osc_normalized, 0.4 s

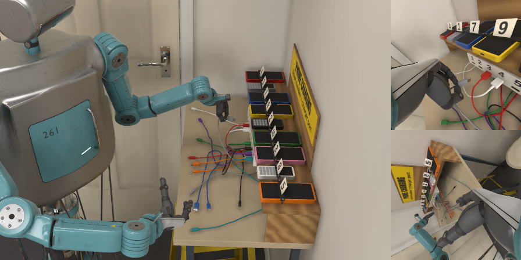R 433 125 201, -59 78 21, 35 48 -80, 96, tips 15 -12 123, 21 106 124, 4 106 125. L 199 639 98, 28 14 -95, 48 -88 1, 0, tips 18 -36 107, 19 -54 109, 6 -45 64. Base. Camera 1120 -567 1072, -55 62 -56, 74 67 0

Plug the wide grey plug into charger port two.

[0.000, 0.000, 0.000, 0.000, 0.000, 0.000, -1.00, 0.000, 0.000, 0.000, 0.000, 0.000, 0.000, 0.000, 0.000, 0.000, 0.063, 0.119, -0.115, -0.357, -0.274, 0.285, 0.99, 0.000, -0.016, -0.006, 0.000, 0.020, -0.014, 0.000, 0.000, 0.000, 0.000, 0.000, 0.000]
